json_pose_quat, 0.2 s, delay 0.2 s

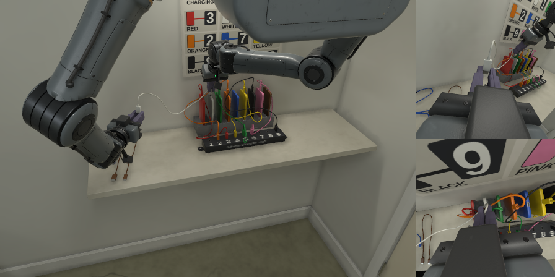R 558 7 983, 50 0 -86, -1 -100 0, 6. L 402 308 982, 86 -50 0, -50 -86 0, 15. Base. Camera -553 337 1514, 80 -23 -56, -27 -96 1
{"right": {"position": [0.558, 0.007, 0.983], "rotation": [0.000, -0.966, 0.004, -0.260], "gripper": 0.006}, "left": {"position": [0.402, 0.308, 0.982], "rotation": [0.184, 0.683, -0.186, 0.682], "gripper": 0.015}, "base": [0.000, 0.000, 0.000]}

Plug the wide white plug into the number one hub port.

{"right": {"position": [0.559, 0.007, 0.978], "gripper": 0.000}, "left": {"position": [0.402, 0.308, 0.981], "gripper": 0.000}}
